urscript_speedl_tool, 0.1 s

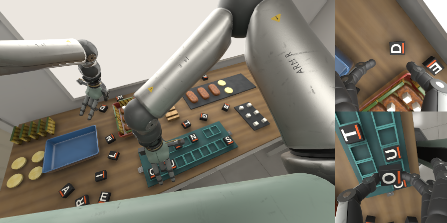R -20 548 158, 15 99 -7, 22 -10 -97, 35, tips 0 -28 144, 23 79 145, 0 25 146, -23 77 146. L -357 556 455, -21 98 2, 41 7 91, 58, tips 0 38 145, 23 -103 129, 0 -37 147, -23 -103 129. Base. Camera 640, 0 81 59, 100 0 0

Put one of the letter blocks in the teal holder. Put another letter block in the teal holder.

speedl(in_tool([-0.036, 0.044, 0.078, -0.05, 0.04, -0.42]), a=5) # right
rq_move(215) # right
set_thumb([0.000, 0.000, 0.000]) # right
set_index([0.000, 0.000, 0.000]) # right
set_middle([0.000, 0.000, 0.000]) # right
set_ring([0.000, 0.000, 0.000]) # right
speedl(in_tool([0.043, 0.029, 0.109, 0.04, 0.07, -0.35]), a=5) # left
rq_move(138) # left
set_thumb([0.000, 0.000, 0.000]) # left
set_index([0.000, 0.000, 0.000]) # left
set_middle([0.000, 0.000, 0.000]) # left
set_ring([0.000, 0.000, 0.000]) # left
set_base([0.000, 0.000, 0.00])
